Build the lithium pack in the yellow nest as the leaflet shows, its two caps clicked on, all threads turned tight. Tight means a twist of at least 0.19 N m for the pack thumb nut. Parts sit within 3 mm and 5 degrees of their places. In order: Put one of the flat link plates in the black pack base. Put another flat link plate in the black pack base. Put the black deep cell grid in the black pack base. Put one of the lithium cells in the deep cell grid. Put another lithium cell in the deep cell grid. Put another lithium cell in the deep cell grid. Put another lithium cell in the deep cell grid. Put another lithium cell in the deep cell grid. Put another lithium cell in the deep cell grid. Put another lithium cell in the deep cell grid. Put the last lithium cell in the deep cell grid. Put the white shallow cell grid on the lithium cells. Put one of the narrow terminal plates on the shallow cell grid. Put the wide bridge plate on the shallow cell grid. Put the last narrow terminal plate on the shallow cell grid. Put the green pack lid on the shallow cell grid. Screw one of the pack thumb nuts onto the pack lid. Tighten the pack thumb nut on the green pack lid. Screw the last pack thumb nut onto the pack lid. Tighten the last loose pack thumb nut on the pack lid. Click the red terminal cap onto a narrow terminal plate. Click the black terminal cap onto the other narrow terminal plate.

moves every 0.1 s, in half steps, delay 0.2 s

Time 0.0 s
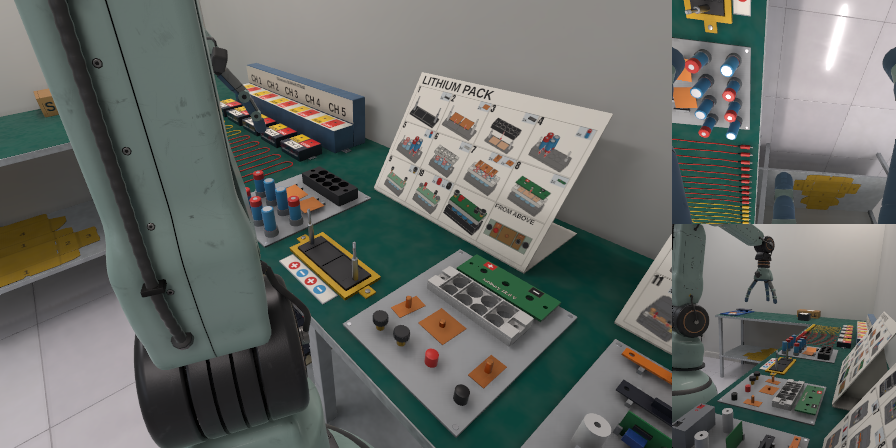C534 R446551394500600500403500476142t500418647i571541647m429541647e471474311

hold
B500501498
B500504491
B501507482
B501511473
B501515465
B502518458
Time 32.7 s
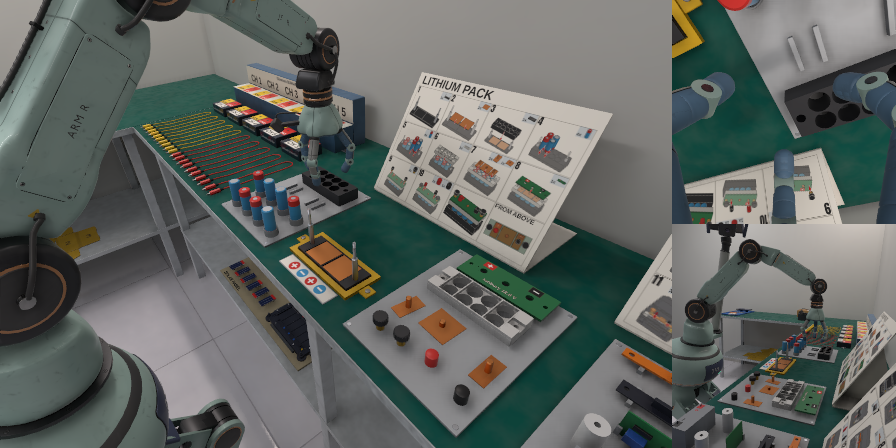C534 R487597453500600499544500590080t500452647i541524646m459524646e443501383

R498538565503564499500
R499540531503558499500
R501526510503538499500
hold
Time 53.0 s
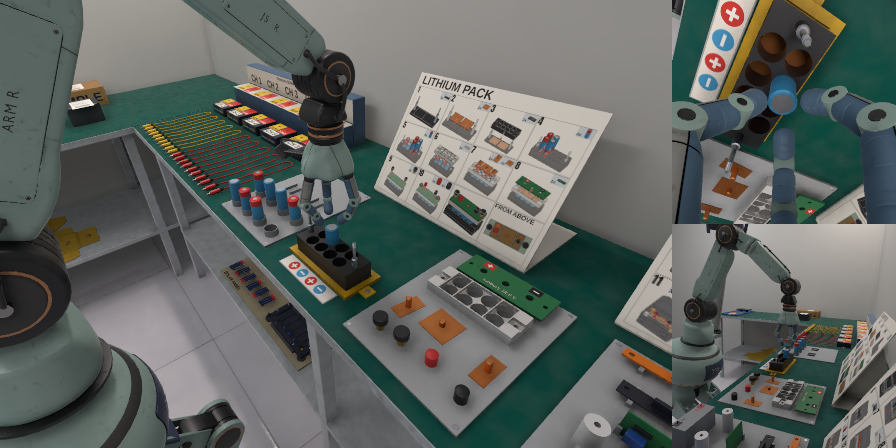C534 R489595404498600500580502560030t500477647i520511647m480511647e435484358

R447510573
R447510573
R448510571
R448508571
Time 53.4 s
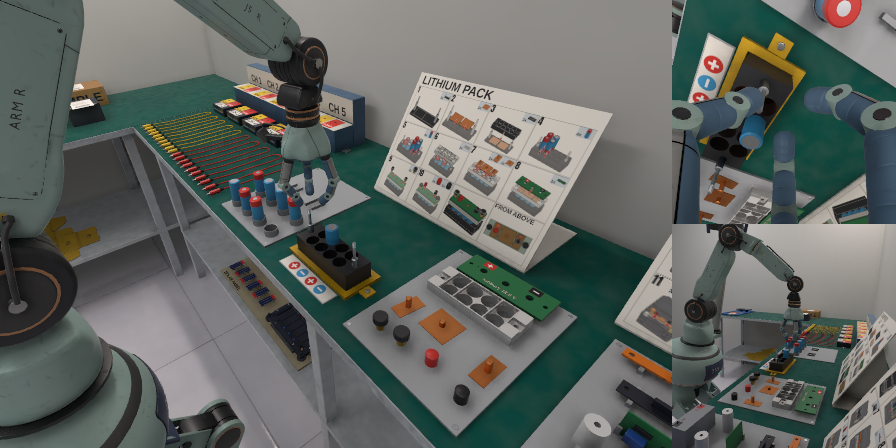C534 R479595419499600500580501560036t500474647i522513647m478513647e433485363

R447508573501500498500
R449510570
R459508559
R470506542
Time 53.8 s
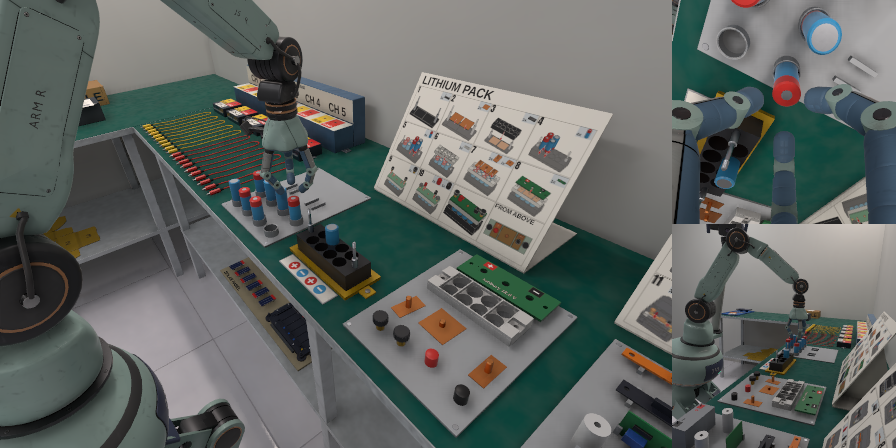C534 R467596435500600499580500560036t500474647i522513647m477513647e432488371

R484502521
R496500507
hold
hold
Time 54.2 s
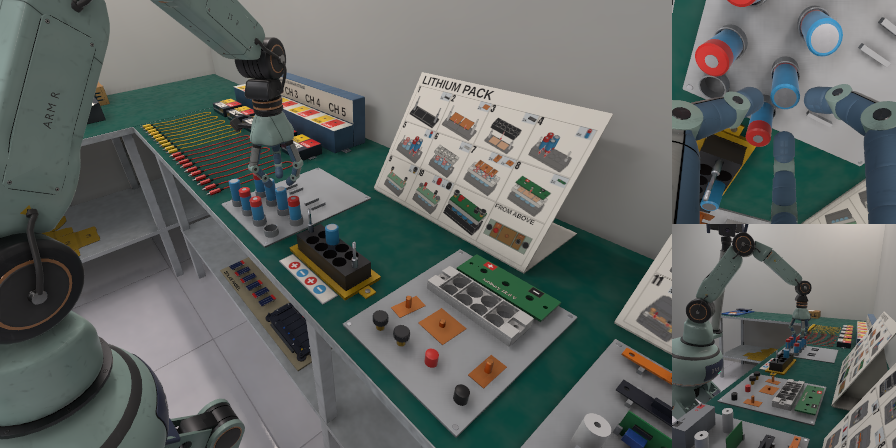C534 R462597443500600500580500560036t500474647i522513647m477513647e431490375

hold
hold
R500512500
R500522500
R500528500
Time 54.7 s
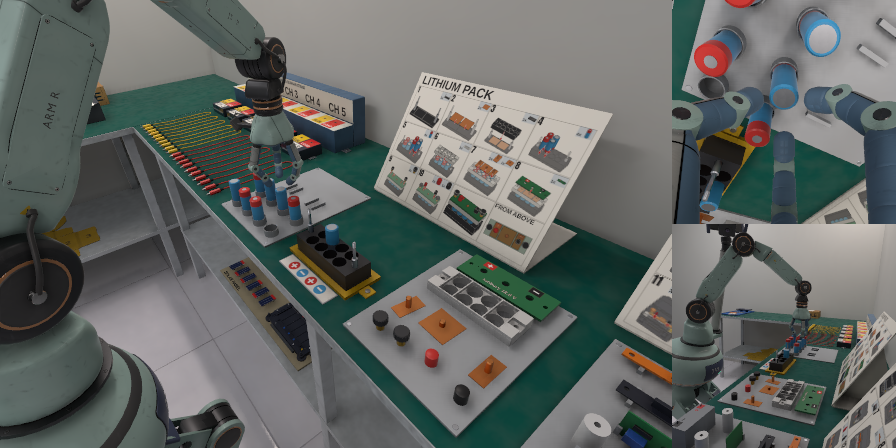C534 R462598443500600500580500560036t500474647i522513647m477513647e432490375

R500526500t500505500i496497500m504497500
R500520500
R500512500t500505500i496498500m504497500
Rt500505500i495498500m505498500
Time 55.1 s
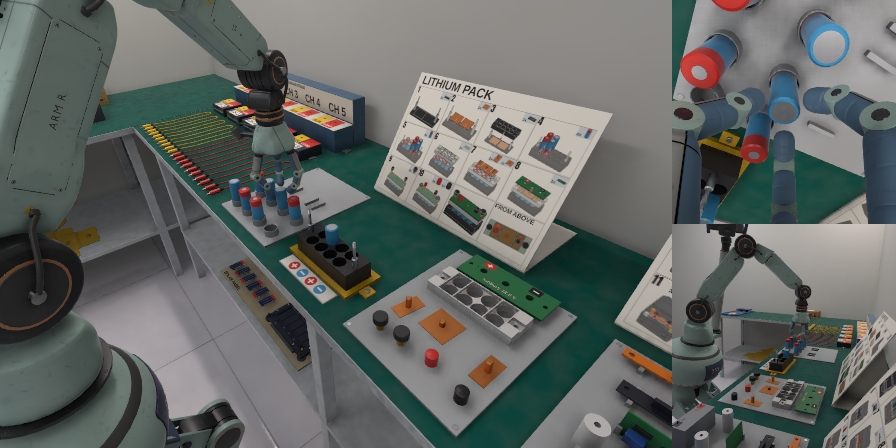C534 R462604443500600500580500560029t500478647i520511647m480511647e433492377

Rt500505500i495498500m505498500
Rt500501500i498499500m505497500
Rt500503499i496497498m504497498
Rt500506497i492495496m507496496
Rt500506497i493496496m505497496
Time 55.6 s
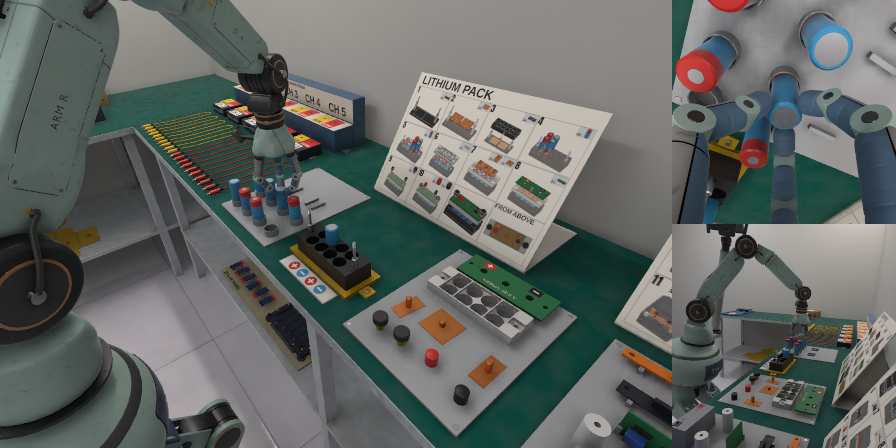C534 R462604443500600500580500560023t500481647i517510647m483509648e433492377

R500496500t500504498i495497498m504498498
R498478499
R500456500m505497498
R501428498i495497497
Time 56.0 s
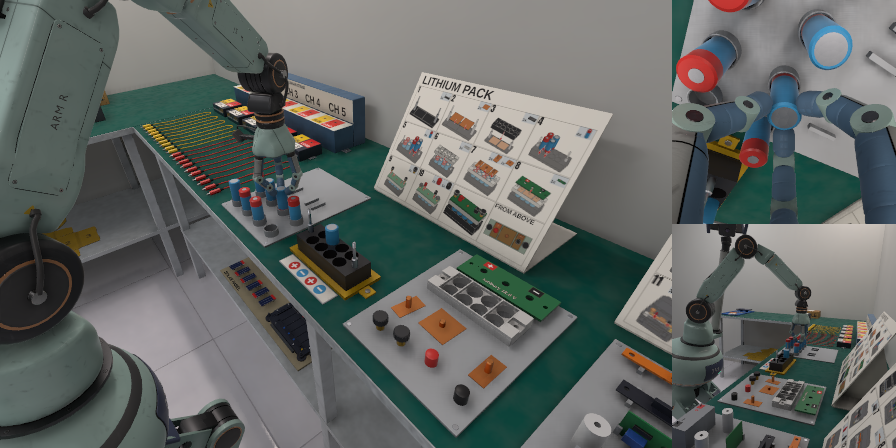C534 R462602443500600500580500560022t500481647i517510647m483510647e432491377

R503408495t500504498
R513410473t500505498i494496497m506496497
R527428448t500506498i493496497m507496497
R539456425500500500500
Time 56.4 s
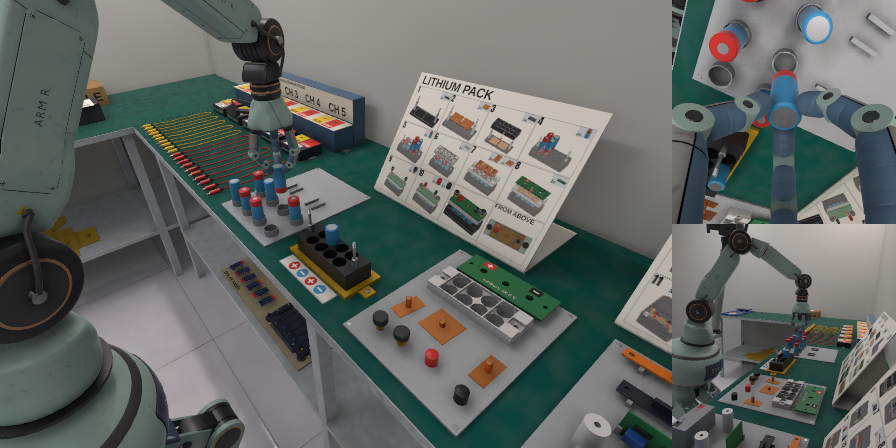C534 R463585440500600500580500560022t500481647i516510646m483509647e429486369

R547484414
R551496407
R548500409
R549500408
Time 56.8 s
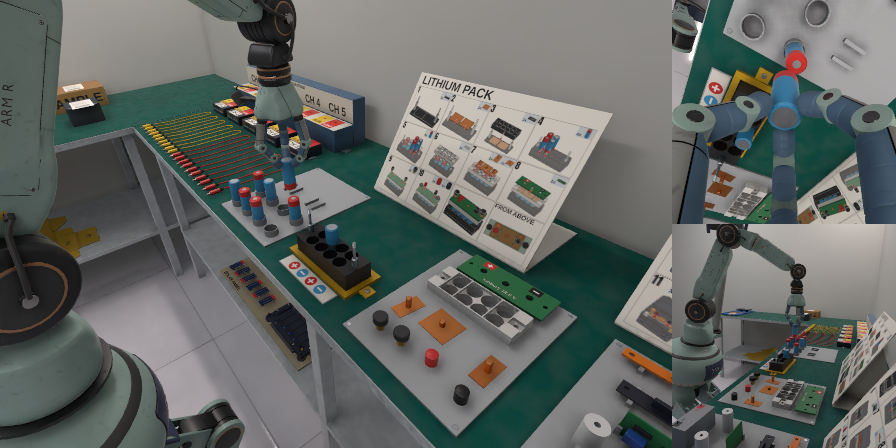C534 R474579420500600501580500560022t500482647i516510646m483510646e427481357

R549502408
R547506414
R539514425
R525526454
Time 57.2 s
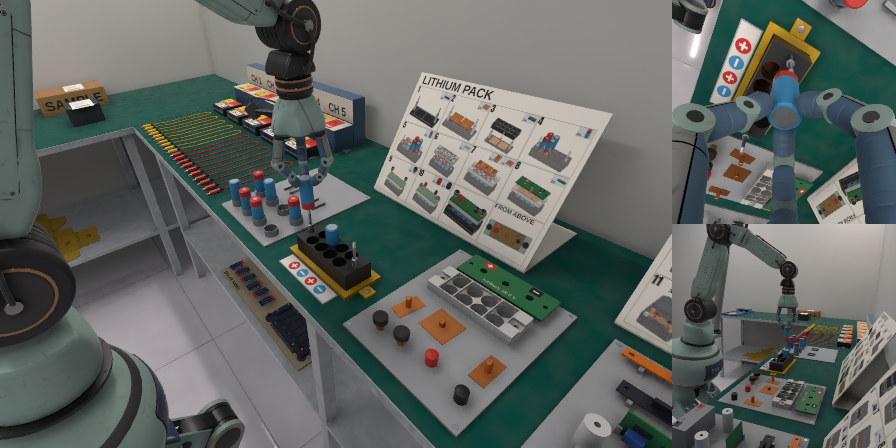C534 R484580401500600501580499560022t500482647i516510646m483510646e426478350

R511534479
R503524495
hold
R499500502
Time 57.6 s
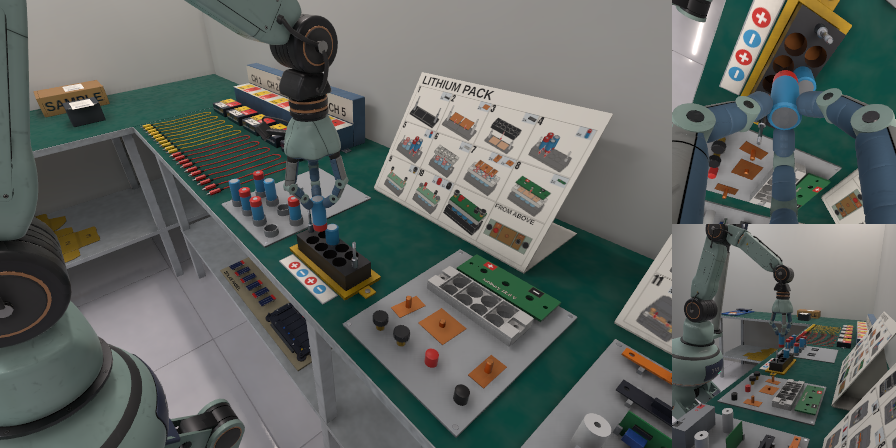C534 R487586396500600500580500560022t500482647i516510646m483510646e427479350

hold
R500502500
R498516499
R497530501497500501500
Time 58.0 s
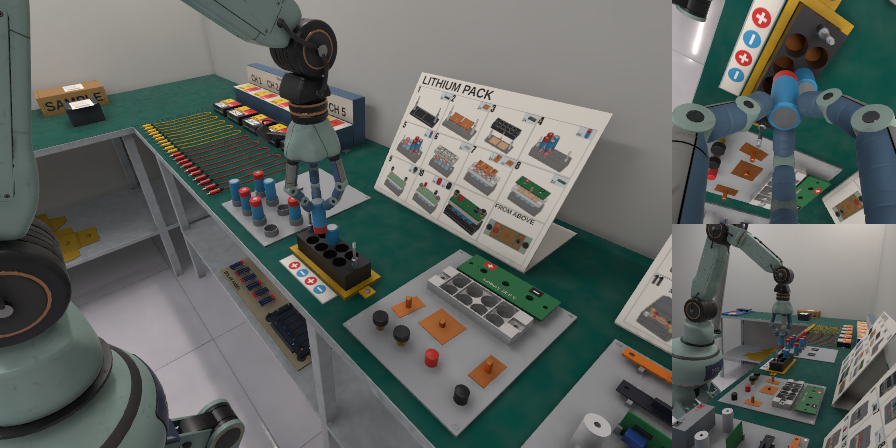C534 R486586396500600500580500560022t500482647i516510646m483510646e428479350

R497538501
R500540500
R499532497
R500520500
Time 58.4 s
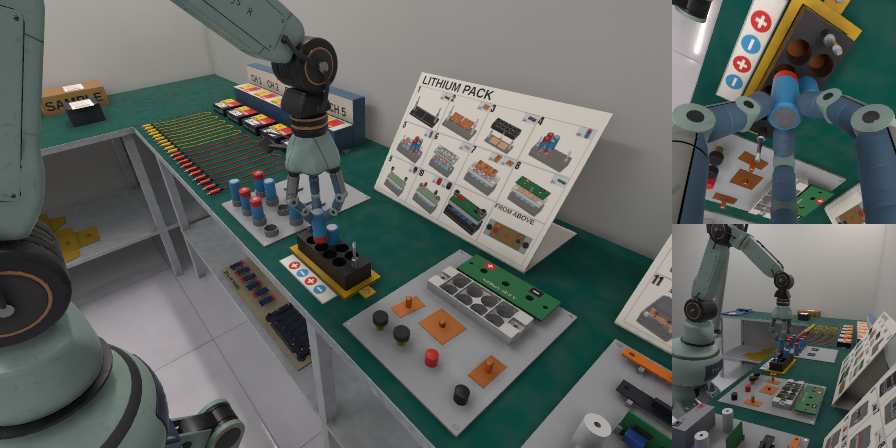C534 R486594396500600499580501560022t500482647i516510646m483510646e431481353

R500508500
hold
hold
hold
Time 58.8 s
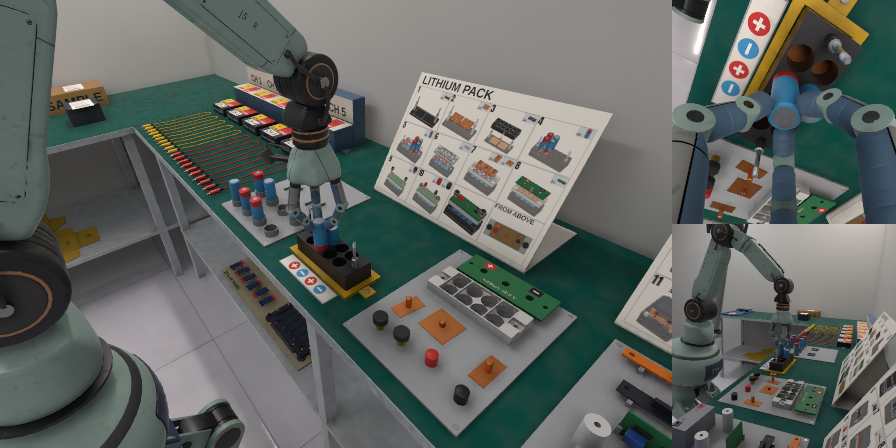C534 R486596396500600499580501560022t500482647i516510646m483510646e432481354

R500514500
R500528500i494495497
R500530500
R500524500
R500514500
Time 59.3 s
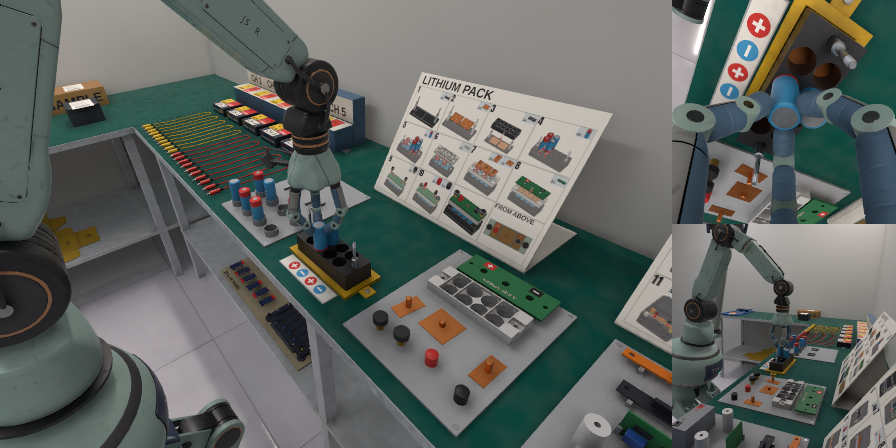C534 R486600396500600499580501560022t500482647i517510646m484510646e434483355

hold
hold
hold
Rt500503499i497498499m503498499
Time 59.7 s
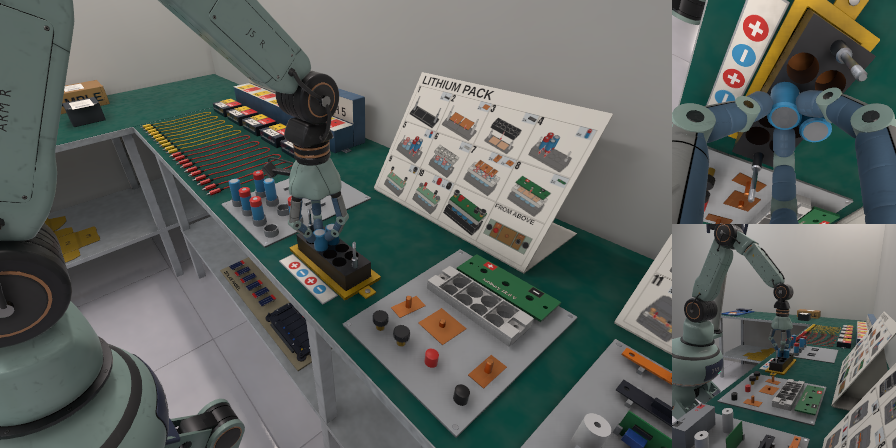C534 R486603396500600499580501560022t500482647i517509646m484510646e435483356

Rt500500501i499500500m501500500
Rt500498500i502501500m498501500
Rt500496500i503502500m497502500
Rt500497499
Ri501501500
hold
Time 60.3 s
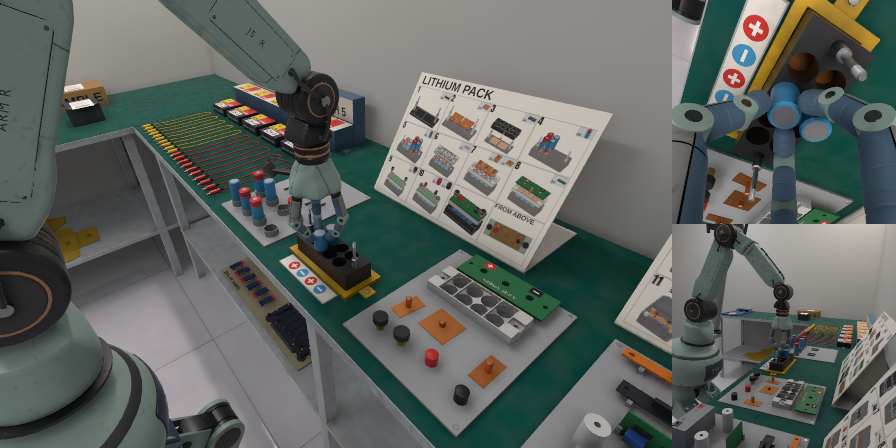C534 R486603396500600499580501560028t500478647i519511647m481511647e435483356

hold
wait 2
R500480500
R498460503
R489454524500496500500
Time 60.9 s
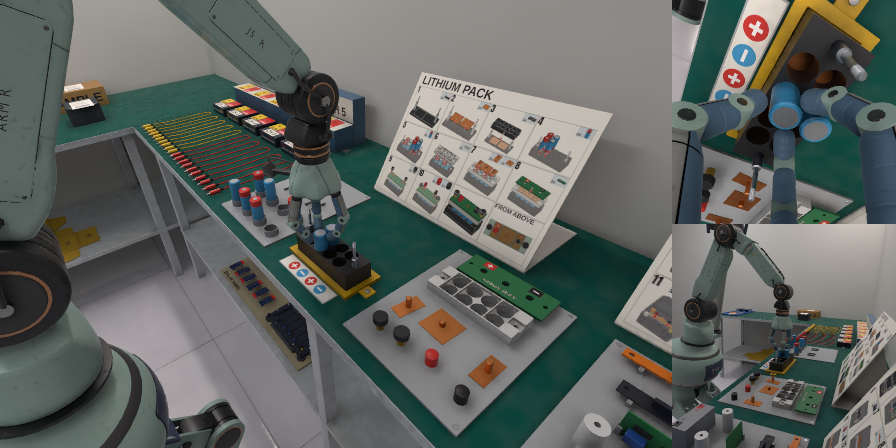C534 R486601396500600499580501560030t500477647i520511647m480512647e434483355

R479462546500490500500t500497500i503502500m497501500
R473482563502486501500
R469502573502482501500
R466512578500480500500
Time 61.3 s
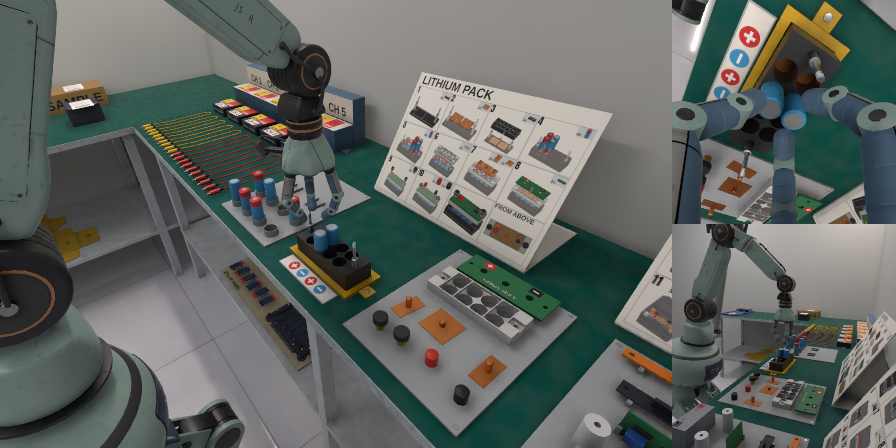C534 R482594405500600499576500565034t500475647i521513647m478512647e431481355

R464512577500480500500
R465510575502480501500
R467510572502478501500
R473510559503478499500
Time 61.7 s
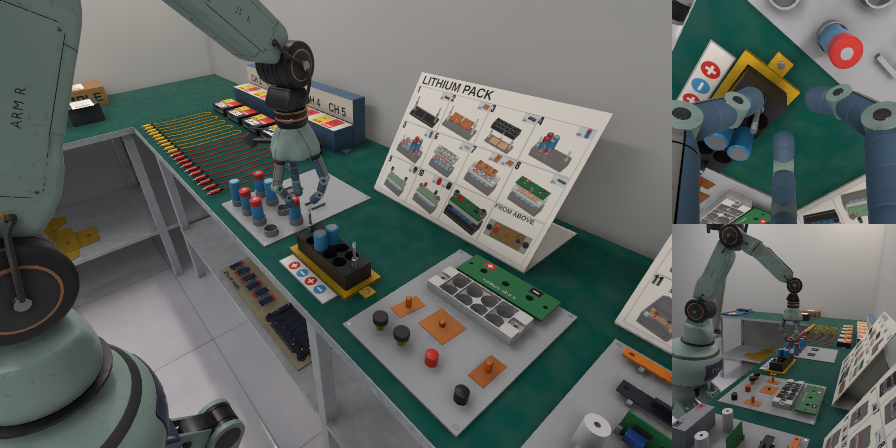C534 R475596422500600499565501576036t500474647i523513647m477513647e433485364

R479508546503480499500
R489504524
hold
hold
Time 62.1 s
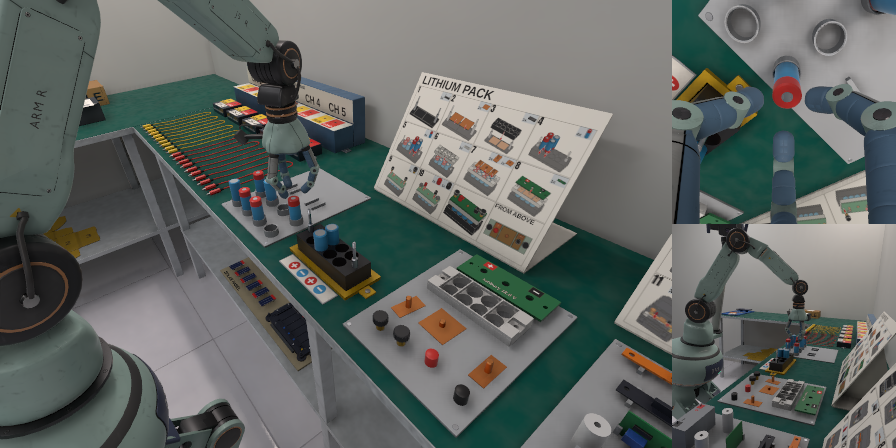C534 R470598431501600500555500584036t500474647i523513647m477513647e433487369

hold
R500498500500498500500
R500500500
R501510498
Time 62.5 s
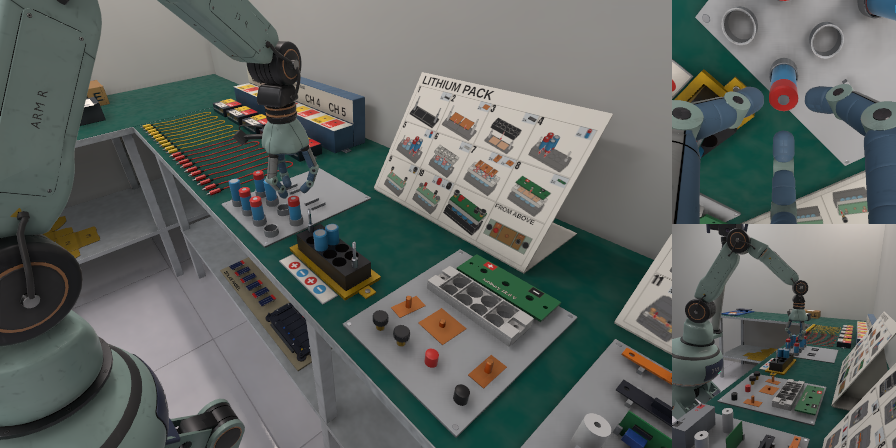C534 R470598431500600500554500584036t500474647i523513647m477513647e433487369

R501522498
R500528500
R500528500t500505500i495497500m505497500
R501520498
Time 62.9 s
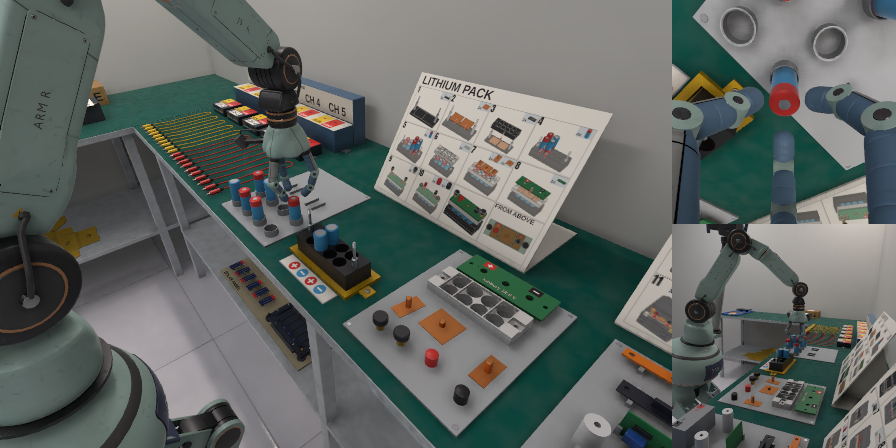C534 R470601431500600500554500584036t500474647i523513647m477513647e434489370

R500510500t500505500i495497500m505497500
Rt500505500i495497500m506497500
R500500500t500505500i495497500m505497500
Rt500501499i498499499m502499499
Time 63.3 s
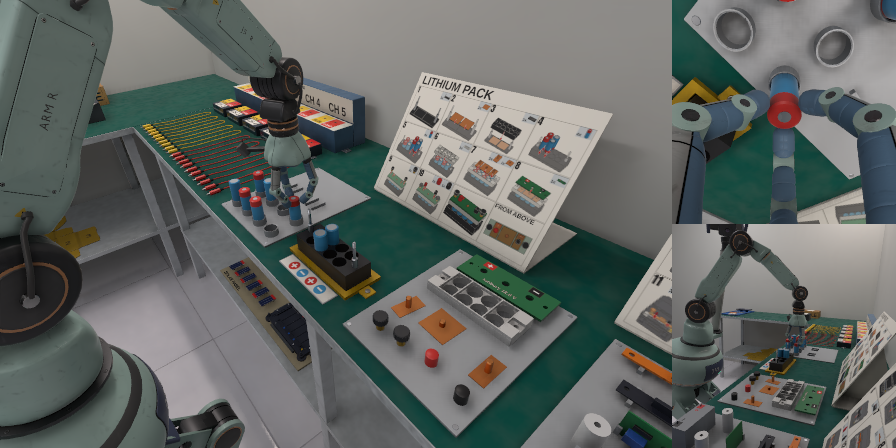C534 R470604431500600500554500584024t500480647i517510647m483510647e435489371

Rt500504497i494496496m506497496
Rt500506497i492495495m508495495
hold
R500496500i493496497
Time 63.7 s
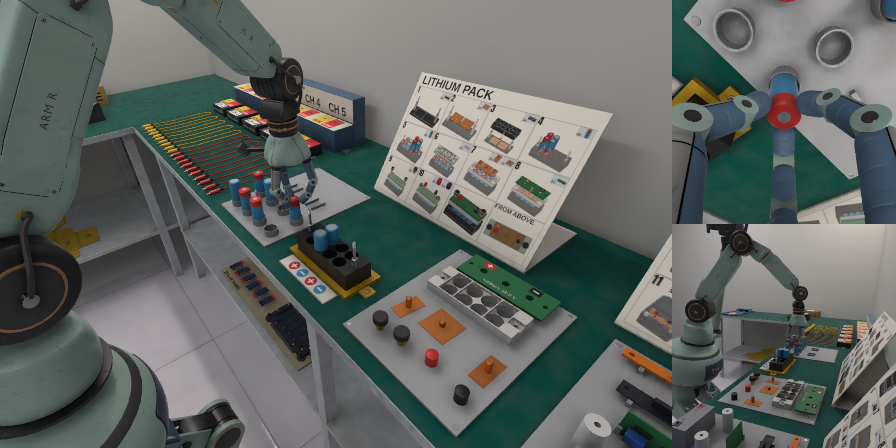C534 R470604431500600500554500584022t500481646i516509647m484509647e435489371

R500478500
R500454500
R501426498
R504406493
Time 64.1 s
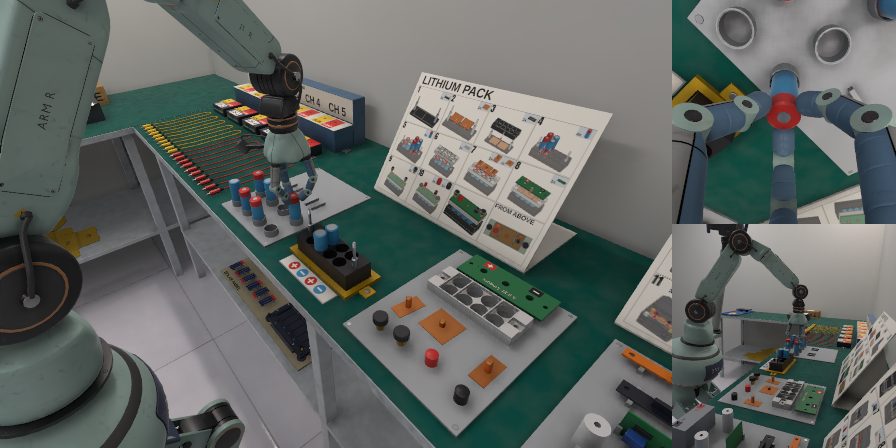C534 R470599431501600500554500584022t500481647i516509647m484509647e433488369

R519410474
R535426451
R551456430
R555488419
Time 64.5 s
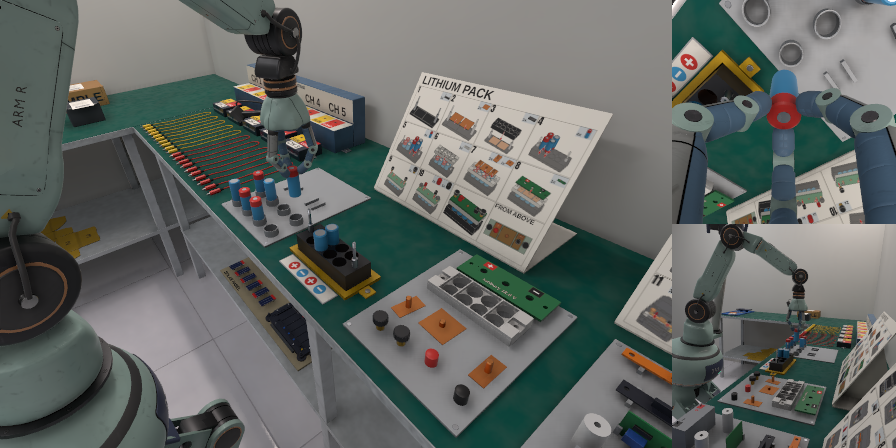C534 R474581426501600500554499584022t500481647i516509647m484509647e429482360

R557504417
R550514428
R531526456
R513534480
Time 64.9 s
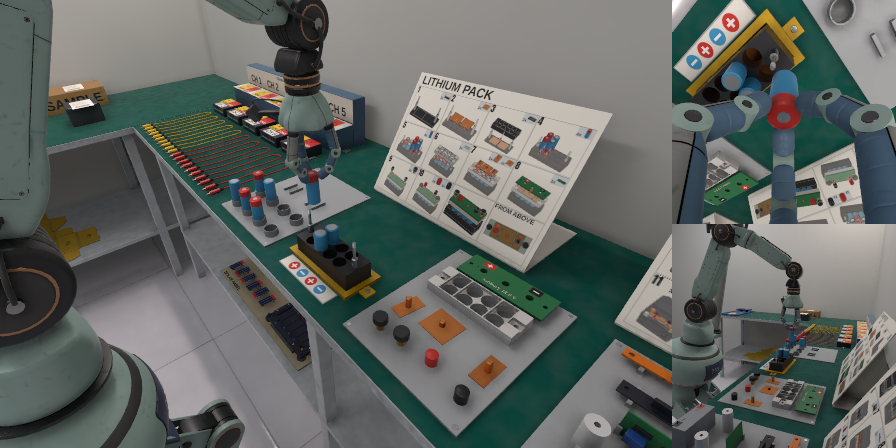C534 R486581409500600501554499584022t500481647i516509647m484509647e429481354

R503524495
hold
hold
hold
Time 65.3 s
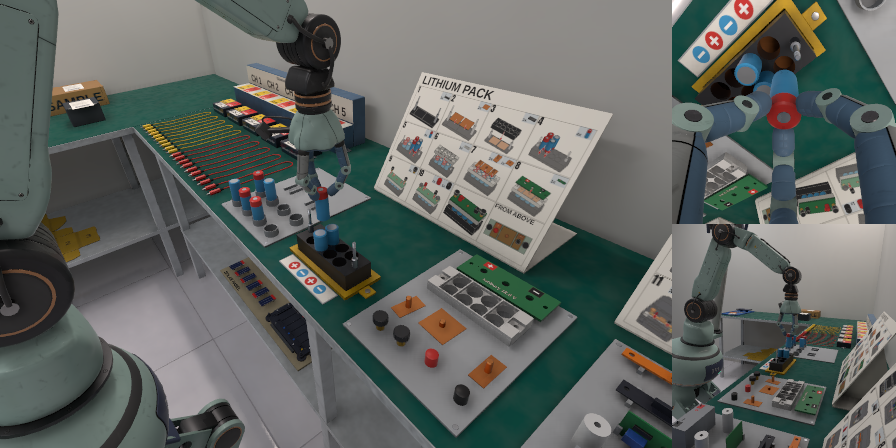C534 R488586406500600500554500584022t500481647i516509647m484509647e431481355

R499516502
R500534500499500502500
R500542500
R500542500
R498532499
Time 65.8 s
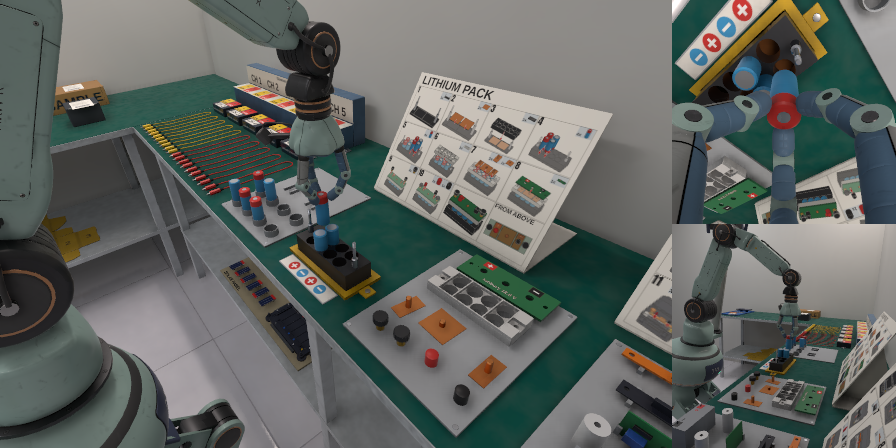C534 R488590406500600499554501584022t500481647i516509647m484509647e433483357

R500520500
hold
R500502500
hold
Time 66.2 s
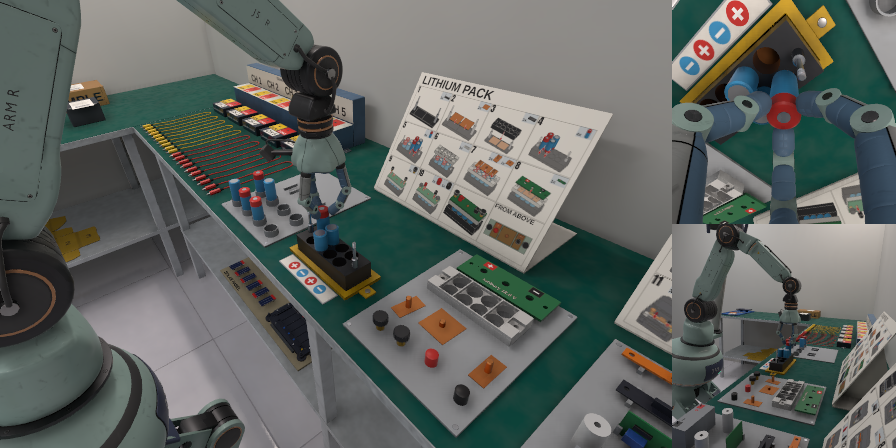C534 R488597406500600499554501584022t500481647i516509647m484509647e435484358

hold
R500514500
R500528500
R500530500
R500524500
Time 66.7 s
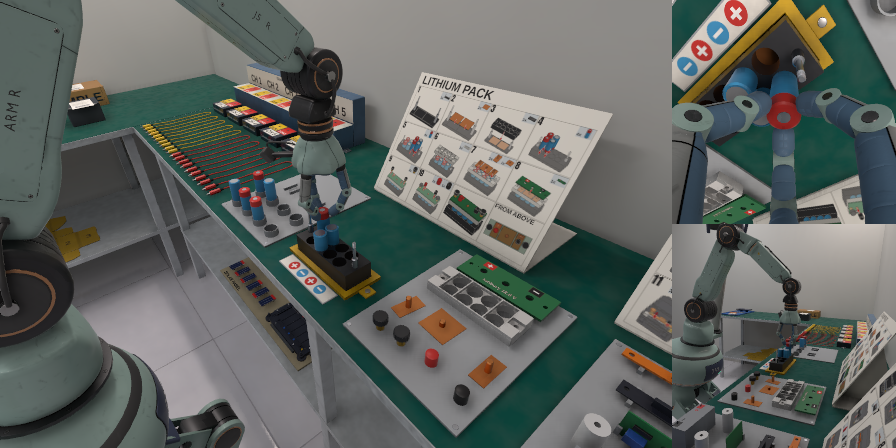C534 R488599406500600500554501584022t500481647i516509647m484509647e437485360

hold
R500504500
hold
hold
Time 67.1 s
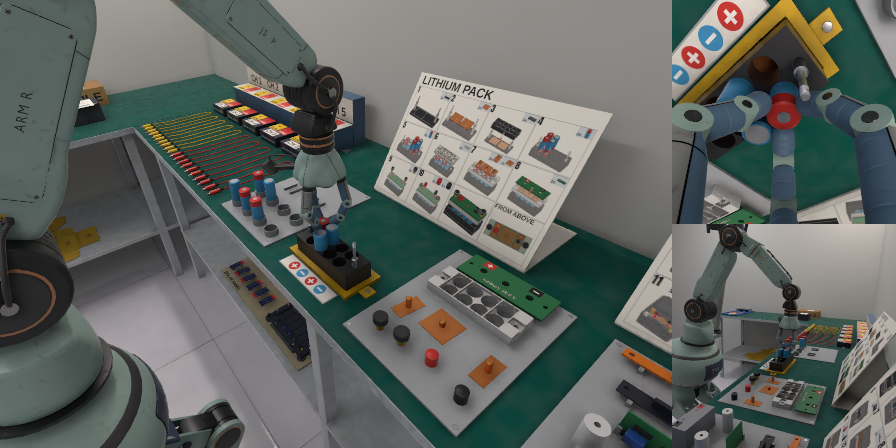C534 R488603406500600500554501584022t500481647i516509647m484509647e438486361

Rt500505498i495497498m505497498
Rt500502499i498499499m502499499
Rt500499500i501501500m499501500
Rt500497500i503502500m497501500
Rt500497500m497501500
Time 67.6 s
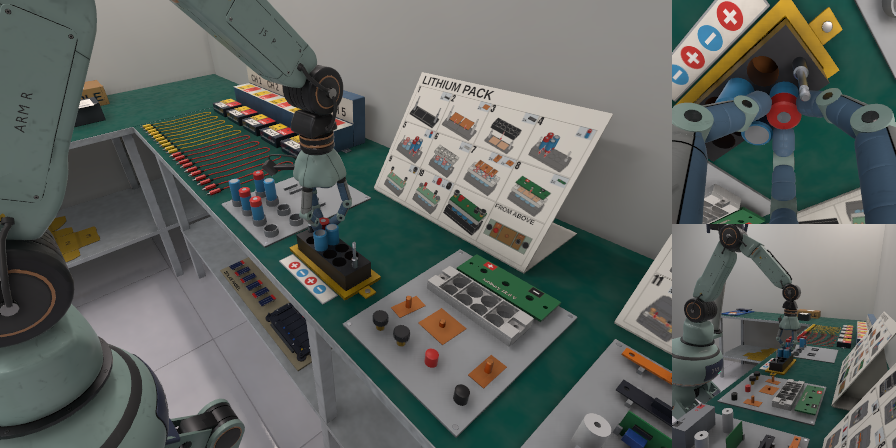C534 R488603406500600500554501584024t500480647i517510647m483510647e438486361

Rm498501500
hold
hold
R500480500m500501500
R496462502
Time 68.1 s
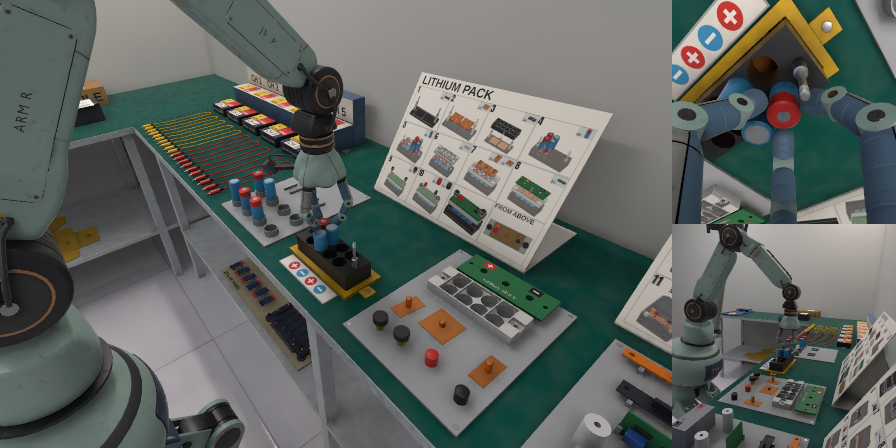C534 R488603406500600500554501584029t500477647i519511647m480511647e438486361

R480454513
R461460527t500497500i503502500m497502500
R444478538
R435500544500502500500
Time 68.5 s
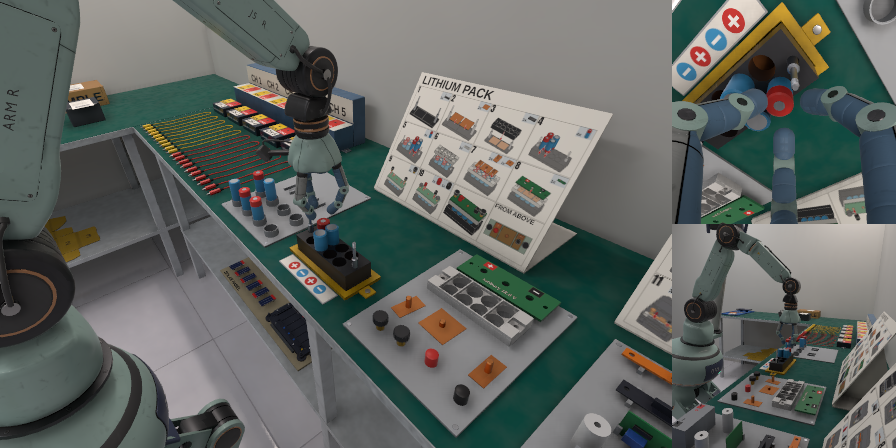C534 R483594409500600500554500584031t500477647i520512647m480512647e433483358

R433508547
R433508547500502500500
R432510546
R432510546502502501500
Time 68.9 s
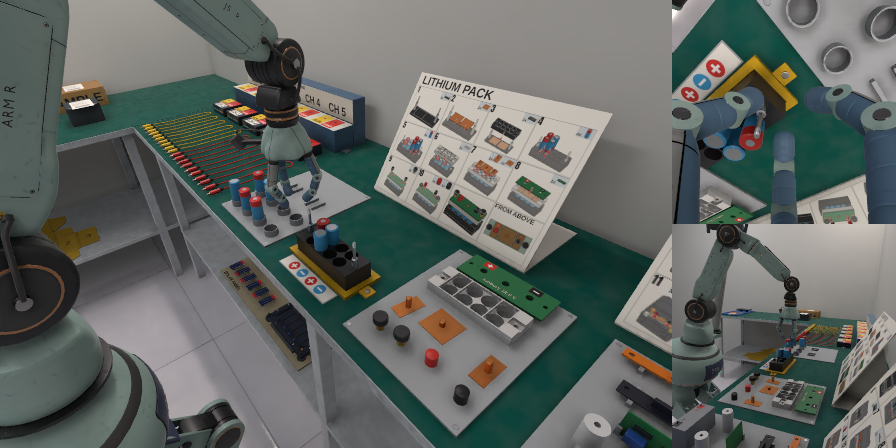C534 R467595420501600499555500583036t500474647i522513647m477513647e429482360

R432510546
R435508544502502501500
R446506539502502501500
R461506527502502501500
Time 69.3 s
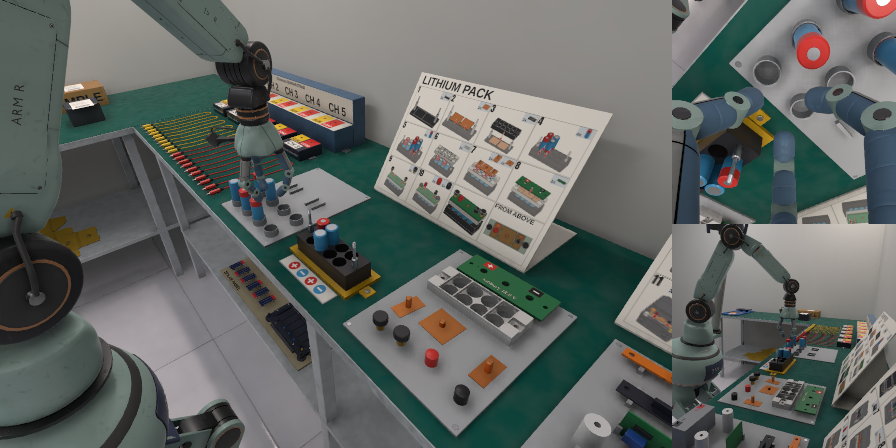C534 R454597429501600500556500583036t500474647i522513647m477513647e427483364

R480504513
hold
hold
hold
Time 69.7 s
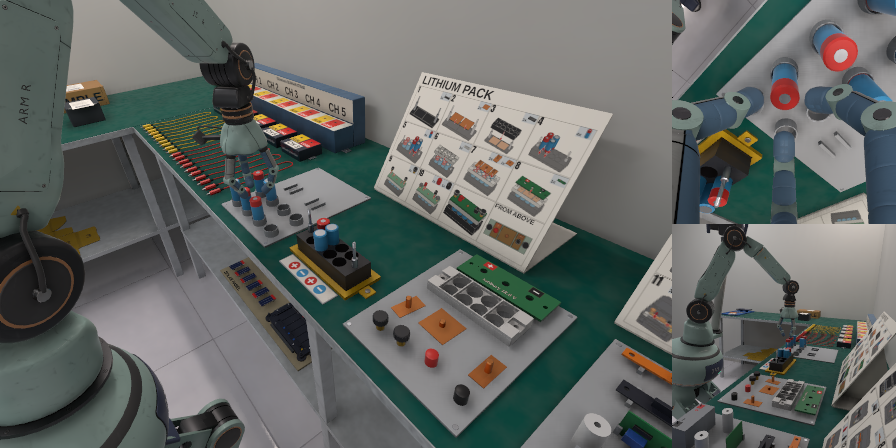C534 R449598433500600500557500582036t500474647i522513647m477513647e426484366

hold
R500510500
R500522500
R500528500
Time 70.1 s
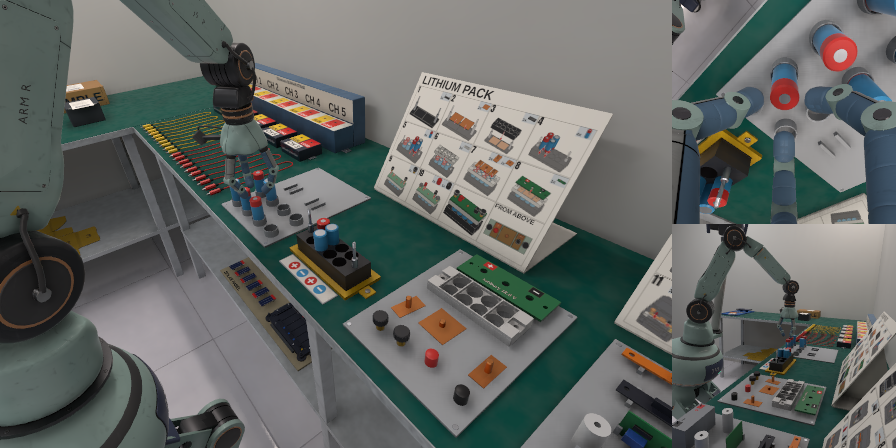C534 R449598433500600500557500582036t500474647i522513647m477513647e426484367

R502526501t500505500i495497500m505497500
R500520500
R500512500t500505500i495497500m505497500
Rt500505500i495497500m505497500
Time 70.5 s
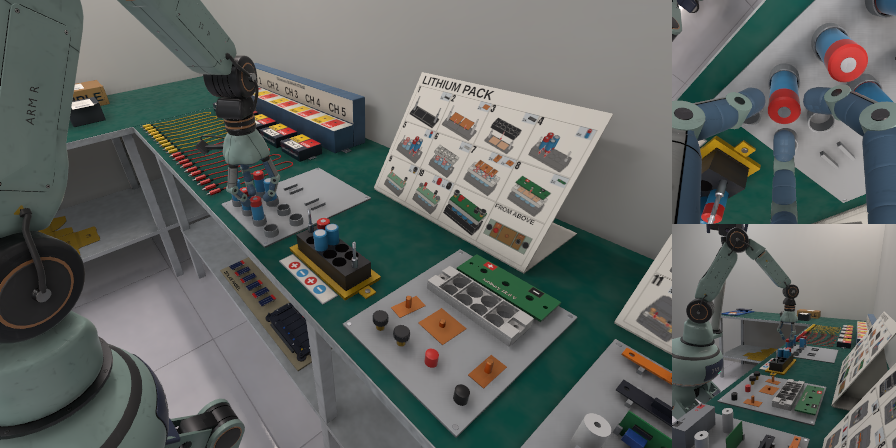C534 R449604433500600500557500582029t500478647i519511647m480511647e427486369

Rt500505500i495497500m505497500
Rt500501499i498499499m502499499
Rt500504498i494496497m506496497
Rt500506497i492495495m508495495
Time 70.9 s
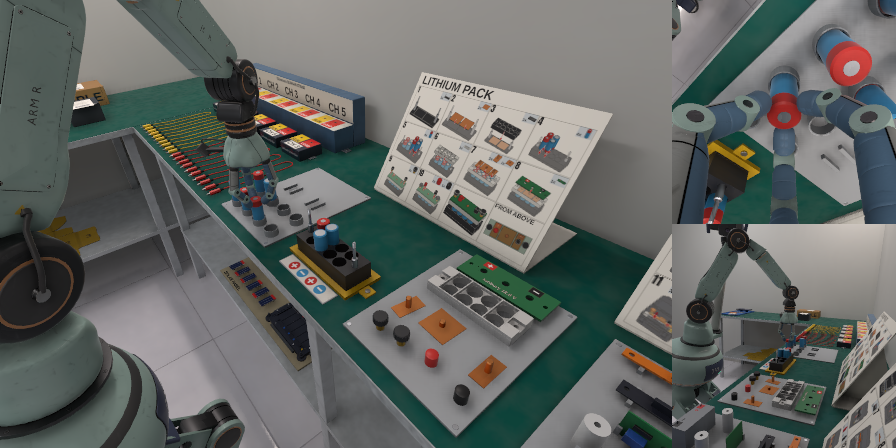C534 R449604433500600500557500582023t500480647i517510647m483510648e427486370

hold
R500496500
R500482500i494497497
R500460500m507496497
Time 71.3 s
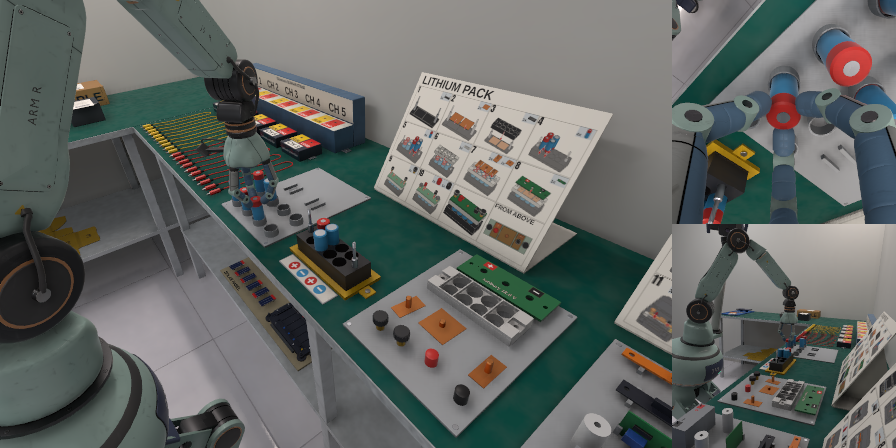C534 R449604433500600500557500582021t500481647i516509646m484509647e427486370

R500434500
R502418497
R514414485
R530422472500498500500
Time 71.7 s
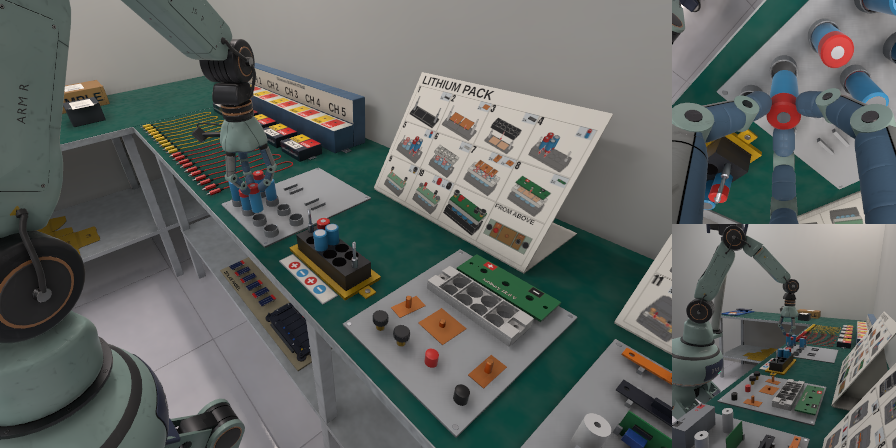C534 R449589432500600501557499582022t500481647i516509646m484509647e424482363

R551448455500494500500
R564474442497492501500
R569492435497492501500
R572498435498492499500
